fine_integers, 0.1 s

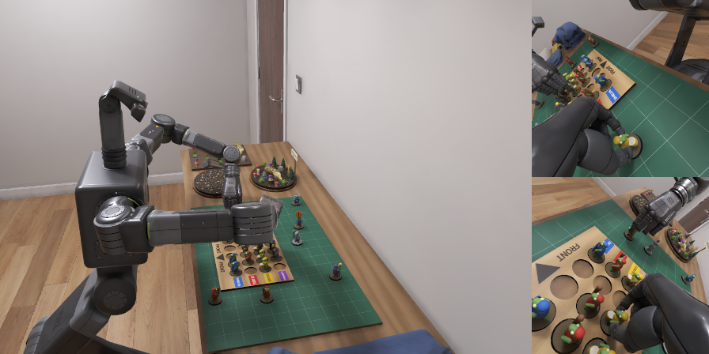R 427 50 44, 3 -1 -100, -7 100 -1, 4, tips 15 35 124, 15 63 126, 7 43 70, -10 40 62, -21 39 56. L 364 322 41, 0 0 -100, 20 98 0, 7, tips 15 -32 125, 16 -65 125, 6 -43 74, -10 -41 66, -21 -39 59. Base. Camera 185 -1206 875, 19 89 -41, 98 -22 -1
42736,5045,4402,-1116,31129,-195,374,1477,3454,12414,1512,6306,12567,676,4348,6957,-1001,4028,6224,-2145,3941,5642,36396,32165,4072,-3194,-31231,2,703,1530,-3220,12459,1563,-6536,12535,608,-4311,7382,-1027,-4053,6573,-2139,-3933,5926,0,0,0

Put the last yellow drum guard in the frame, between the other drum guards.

42853,5078,4296,-1133,31578,-162,0,1496,3784,12322,1510,6034,12461,667,4340,6937,-1043,4046,6259,-2060,3935,5718,36487,32199,4060,-3202,-31240,3,90,1530,-3727,12460,1563,-6135,12534,571,-4345,7313,-1033,-4078,6500,-2109,-3923,5932,4,-2,-3
